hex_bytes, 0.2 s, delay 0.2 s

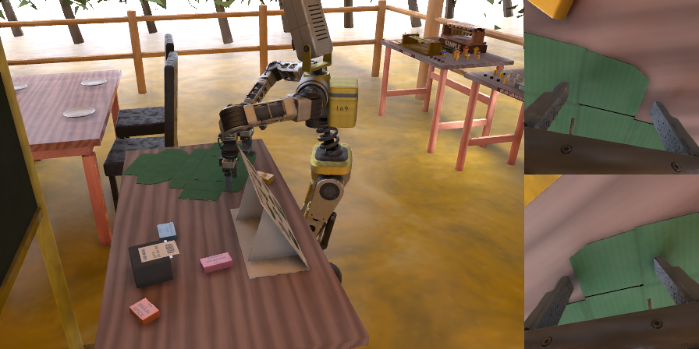R -86 885 2022, -1 100 -4, -15 -4 -99, 100. L -142 877 1685, 0 100 6, -15 6 -99, 100. Base. Camera 906, -1 45 89, 100 2 0

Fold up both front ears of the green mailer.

7F880280D80080080017380580880F800800800173800800800
